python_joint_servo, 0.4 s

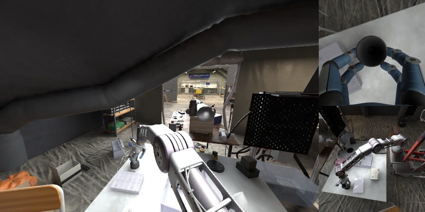R joints -37 66 45 13 54 50, 954 540 800, 11 31 -94, 94 -33 1, 49, tips 18 -32 146, 18 32 146, -18 27 145, -18 -27 145. Torso joints 310. Base. Camera 332 212 1336, 95 23 -21, 24 -97 0
arm.servo_j([-0.646, 1.144, 0.779, 0.220, 0.946, 0.877])
arm.gripper.move(0.049)
arm.move_thumb(0.018, -0.032, 0.146)
arm.move_index(0.018, 0.032, 0.146)
arm.move_middle(-0.018, 0.027, 0.145)
arm.move_ring(-0.018, -0.027, 0.145)
torso.move(0.310)
base.move(0.000, 0.000, 0.000)

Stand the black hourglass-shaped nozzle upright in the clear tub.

arm.servo_j([-0.646, 1.121, 0.781, 0.217, 0.967, 0.884])
arm.gripper.move(0.029)
arm.move_thumb(0.018, 0.000, 0.135)
arm.move_index(0.018, -0.011, 0.129)
arm.move_middle(-0.018, -0.007, 0.133)
arm.move_ring(-0.018, 0.007, 0.133)
